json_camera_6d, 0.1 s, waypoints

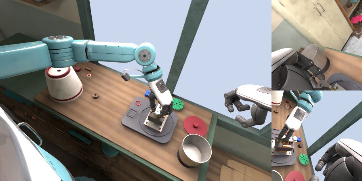R 269 70 438, -7 64 76, -30 -74 60, 5, tips 18 33 106, 18 61 108, 6 43 74. L 84 78 605, -3 67 74, -67 -57 48, 13, tips 22 -32 124, 24 -63 127, 4 -57 124. Base. Camera 657, 7 -64 -76
{"right": {"position": [0.269, 0.070, 0.438], "rotation": [-0.950, 0.193, -0.244, -0.304, -0.742, 0.598], "gripper": 0.005, "thumb": [0.018, 0.033, 0.106], "index": [0.018, 0.061, 0.108], "middle": [0.006, 0.043, 0.074]}, "left": {"position": [0.084, 0.078, 0.605], "rotation": [-0.738, 0.485, -0.469, -0.674, -0.565, 0.475], "gripper": 0.013, "thumb": [0.022, -0.032, 0.124], "index": [0.024, -0.063, 0.127], "middle": [0.004, -0.057, 0.124]}, "base": [0.000, 0.000, 0.000]}

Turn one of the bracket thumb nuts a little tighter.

{"right": {"position": [0.267, 0.070, 0.437], "rotation": [-0.946, 0.204, -0.253, -0.318, -0.737, 0.596], "gripper": 0.005, "thumb": [0.017, 0.033, 0.106], "index": [0.019, 0.061, 0.108], "middle": [0.006, 0.043, 0.074]}, "left": {"position": [0.083, 0.079, 0.603], "rotation": [-0.569, 0.603, -0.559, -0.821, -0.448, 0.353], "gripper": 0.018, "thumb": [0.022, -0.031, 0.124], "index": [0.024, -0.066, 0.127], "middle": [0.004, -0.058, 0.124]}, "base": [0.000, 0.000, 0.000]}
